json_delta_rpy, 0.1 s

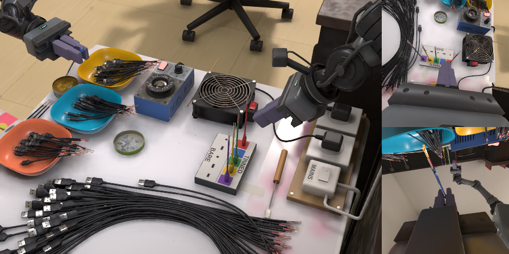R 293 -291 140, 45 89 0, -89 45 0, 8. L 412 107 129, -13 -63 -77, -98 20 0, 0. Base. Camera 1107 116 780, -70 -15 -70, -19 98 -2

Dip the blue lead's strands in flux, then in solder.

{"right": {"position": {"x": 0.1, "y": 24.3, "z": 11.0}, "rotation": {"roll": 0.1, "pitch": 0.0, "yaw": 0.4}, "grip": 0.00}}
